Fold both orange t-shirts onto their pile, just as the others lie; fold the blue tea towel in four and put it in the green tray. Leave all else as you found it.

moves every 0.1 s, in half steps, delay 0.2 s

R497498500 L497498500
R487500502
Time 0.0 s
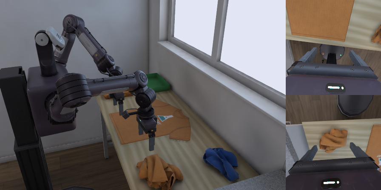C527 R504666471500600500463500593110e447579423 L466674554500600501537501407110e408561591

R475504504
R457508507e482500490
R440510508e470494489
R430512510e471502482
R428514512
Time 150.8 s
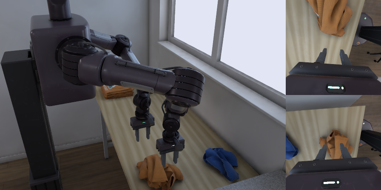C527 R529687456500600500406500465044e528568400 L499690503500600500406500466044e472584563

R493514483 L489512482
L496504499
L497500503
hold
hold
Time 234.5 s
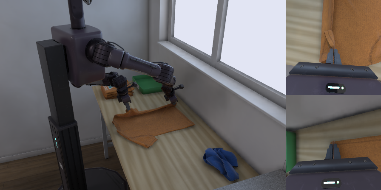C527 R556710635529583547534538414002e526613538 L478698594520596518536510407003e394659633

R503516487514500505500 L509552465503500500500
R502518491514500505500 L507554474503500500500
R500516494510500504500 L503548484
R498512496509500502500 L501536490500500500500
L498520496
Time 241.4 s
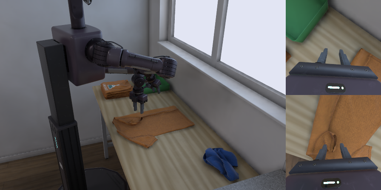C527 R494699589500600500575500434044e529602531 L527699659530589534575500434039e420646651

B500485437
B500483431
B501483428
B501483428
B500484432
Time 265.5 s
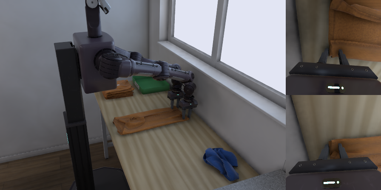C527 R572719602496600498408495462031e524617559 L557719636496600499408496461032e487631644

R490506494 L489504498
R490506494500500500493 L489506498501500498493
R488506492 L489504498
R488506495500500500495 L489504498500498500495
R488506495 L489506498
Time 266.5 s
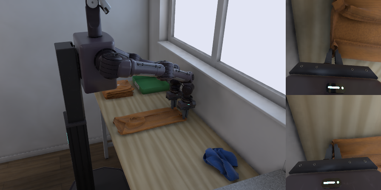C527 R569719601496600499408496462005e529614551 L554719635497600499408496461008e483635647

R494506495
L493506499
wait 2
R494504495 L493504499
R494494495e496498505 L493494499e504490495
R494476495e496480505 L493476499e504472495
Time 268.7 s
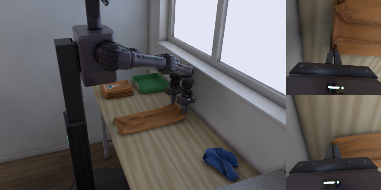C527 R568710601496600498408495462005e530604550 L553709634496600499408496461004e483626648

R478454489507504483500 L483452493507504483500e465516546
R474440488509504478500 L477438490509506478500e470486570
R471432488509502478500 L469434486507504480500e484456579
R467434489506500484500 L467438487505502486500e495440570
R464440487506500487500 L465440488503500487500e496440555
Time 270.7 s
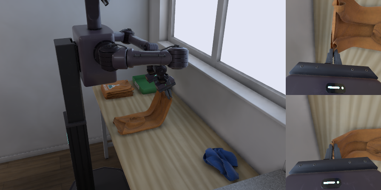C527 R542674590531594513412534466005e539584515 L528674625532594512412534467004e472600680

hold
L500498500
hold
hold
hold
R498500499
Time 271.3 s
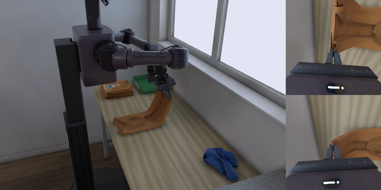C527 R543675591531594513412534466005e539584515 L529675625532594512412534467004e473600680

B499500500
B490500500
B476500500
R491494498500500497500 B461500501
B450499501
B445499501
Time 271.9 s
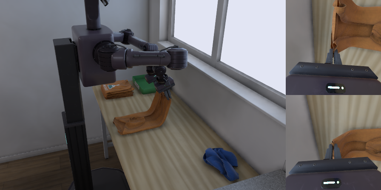C527 R538676589531594512412533466005e530584512 L524676623531594512412534467004e464600677

B447499501
B454499501
B465500500
B480500500
hold
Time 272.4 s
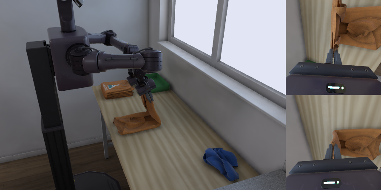C527 R512674579533594513413535466005e509584504 L497674613533594513412535467004e442600668

hold
hold
hold
L490494496
hold
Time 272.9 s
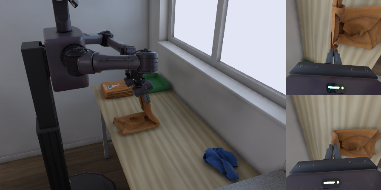C527 R509675578531594512412534466005e504584502 L495675612532594512412534466004e438600666

hold
hold
hold
hold
hold
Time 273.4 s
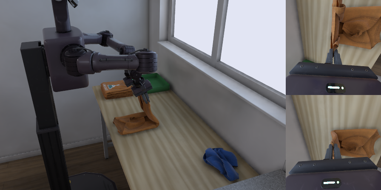C527 R508675577532594512413534466005e504584502 L494675611532594512412534466004e437600666

hold
hold
hold
R484502494501500498500 L486502495501500498500e502492501
R468508488501500496500 L471508488501500496500e503482503
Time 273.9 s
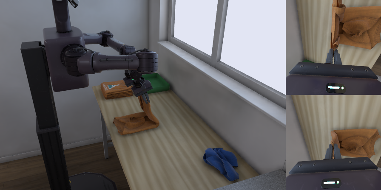C527 R508675577532594512413534466005e504584502 L494675611532594512412534466004e437600666

R453516480502500491500 L455514482502500491500e506476500
R442522478504500490500 L445522478502500491500e511478491
R440528477502502491500e500504524 L442528478504500493500e514498491
R445534478504502493500e501500533 L446534479504500493500e512516486
R448540481502500494500 L449540479502500494500
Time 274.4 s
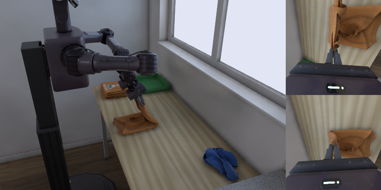C527 R497679573537592514415540467005e504587505 L484679607537592514414540467004e440596665

R449546479501500496500 L451546480502500494500
R452552479501500496500 L453552480
R455556482502500494500 L455556482501500496500
R462554485502500494500 L462554485502500494500
R468550488501500496500 L470552489
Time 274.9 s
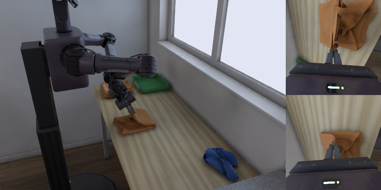C527 R485690568542590516416545468005e504593511 L472690603542590516416545468004e442603661

R472548489501500496500 L474548490501500496500e499524489
R477548490 L477546490501500496500
R480546493501500498500 L481544491
R484542494501500498500 L484542494501500498500
R490534496500498497500 L488534495500500497500
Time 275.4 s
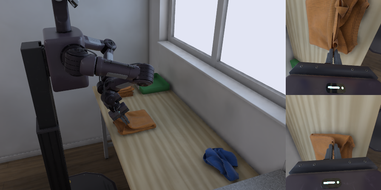C527 R477706565545587517418548469005e500608517 L463706599545587517418549469004e441614657

R494522498 L493524496500500497500
R496510499501500498500 L498510499
hold
hold
hold
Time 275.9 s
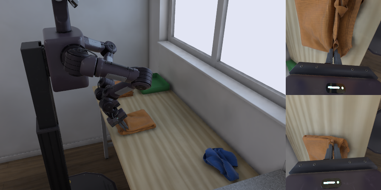C527 R475713564547587518419550469005e499611518 L462713599547587518419550469004e442615655

R493500496 L491500498
R488502495 L487502494
R486502495 L484502494
R486502495500500500510 L487500494500502500510
R488500495500500500507 L488500495500502500508
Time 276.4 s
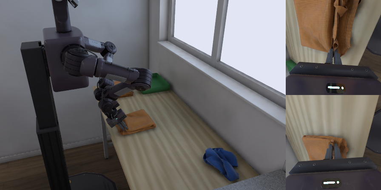C527 R473714563547587518419550469005e499612518 L460714598547587518419550469004e442616655

R493498496500500500515 L493500496501500498516
R494498498 L494498498e501502496
R493498499500500500507 L494496498500500500508e501498498
R484496494499500504500 L484496494499500504500e496504502
R472492489496500510508 L473494492496500510512e488510505
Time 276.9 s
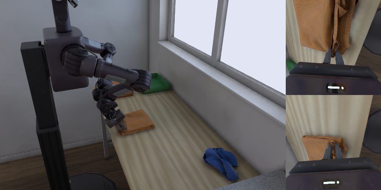C527 R471714563547587518419550469016e498613518 L458713597547586518419550469012e441617654

R469488486495500512500 L468490488497500513500e488512511
R469488486495500514513 L470486489495500514513
R482484490493502520500 L481482494493498520500
R495480493490500526513 L493480499490500526513
R501474498488500529500 L502474501488500529500
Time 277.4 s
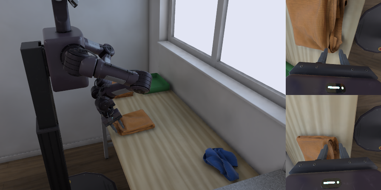C527 R465711559535593513413537467037e499612514 L451711595535593513413537467037e438619657

R501470498488500529507 L502470501489500528506
R501472498490500523500 L499474502491500522500e501470517
R500478497494500516500 L499480502494500516500
R498488499498500509500 L500486500496500510500
hold
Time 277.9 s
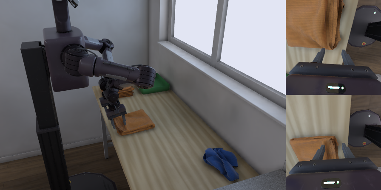C527 R466704559512599504407513465057e502603506 L452704596513599505407514465056e437611662

hold
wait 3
R501500498 L498500499
hold
hold
hold
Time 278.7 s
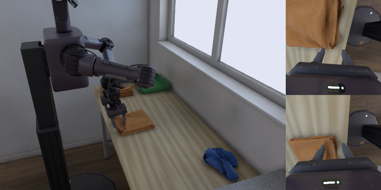C527 R466704559511599504407512465057e502603506 L452704596511599504407512465056e437611663

R502508501 L503508500
R506518505 L507518501
R509526505499500502500 L509528502499500502500
R512530505e499506504 L510532504
R509528505500500503500 L509530502499500502500
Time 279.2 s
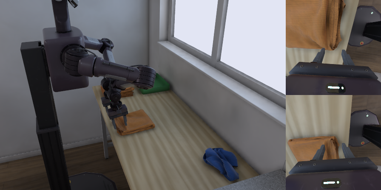C527 R468707560511599504407511465057e502605506 L453708596511599504407511465056e436612662

R505526504 L504526501499500502500
R500522500 L500522500
R498518499 L498518499
R498512499500500500500 L498512499
R498508499 L498506499
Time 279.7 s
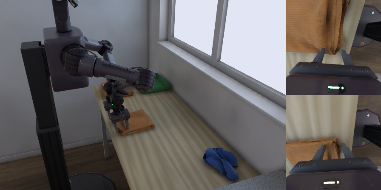C527 R469714561509600504407510464057e501607506 L455714597509600503407510465056e435615662

L498502499
hold
hold
R497500500 L498500499
R500508500 L498508499
R500514500 L498514499
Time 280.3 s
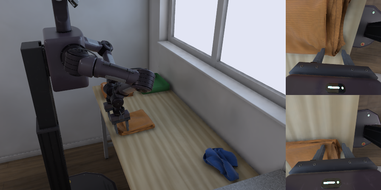C527 R469716561509600504407510464057e501608506 L455716597509599503407510465056e435616662

R500514500 L499512502
R499508502 L500508500
R498506499 L500506500
R498506499
L497504500
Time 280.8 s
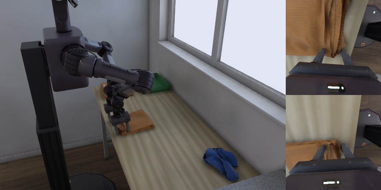C527 R469719561509599504407510464057e500609507 L455719597510599503407510465056e435617661

R498504499
L500504500
R500506500499500502493 L500504500500500503494
L502504501
R503504500499500502490 L503504503499500502488
R506506502499500502490 L503504503
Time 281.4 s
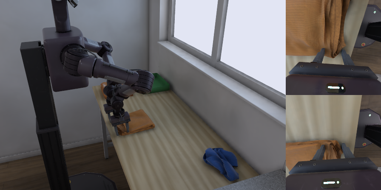C527 R469719561510599504407510464056e500610507 L455719597510599504407510465056e435617661

R503506500500500503490 L502506501499500502492
R503506500 L502506501
R504506501499500502490 L500506503500500503494
R504506501499500502490 L503506503
R503506500499500502490 L502506501500500503492
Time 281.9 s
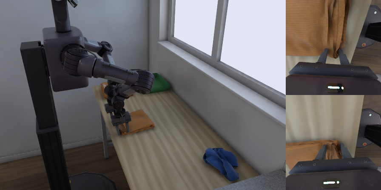C527 R471719562510599504407511465038e501609507 L457719597510599503407511464033e435617661

R501506498499500502490 L503506503
R501506498499500502490 L500506503499500502493
R501506498 L502506504
R501506498499500502491 L500506503500500503492
R503506500 L503506503
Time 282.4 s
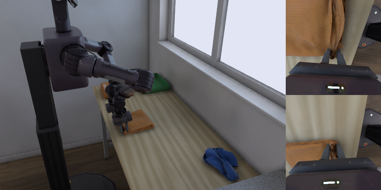C527 R472719562510599504407511464021e501609507 L458718598510599503407511464021e435616661

R504506498499500502493 L505506504502500501492
R506506500 L505506504500500500500
R507506501499500502495 L505506504500500500495
R507506501499500502495 L505506504500500500495
R508506499 L506506502
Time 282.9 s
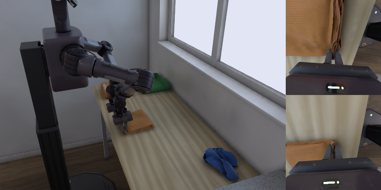C527 R473718563509599504407510464007e501609507 L459718598510599503407510464007e435616661

hold
hold
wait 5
R503500497 L500500503
R504494498500500497500 L502494501
R506482500 L504484501503498497500
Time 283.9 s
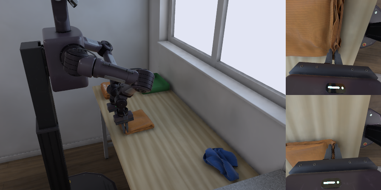C527 R474718563509600504407509464007e501608507 L460718598509600503407510465007e436616661

R504472501501502496500 L506472502
R504464501502502494500 L506464502502500494500
R507458501502500491500 L506458502504500493500
R510454504502500491500 L510454504502500491500
R512452505504500490500 L516452506504500490500
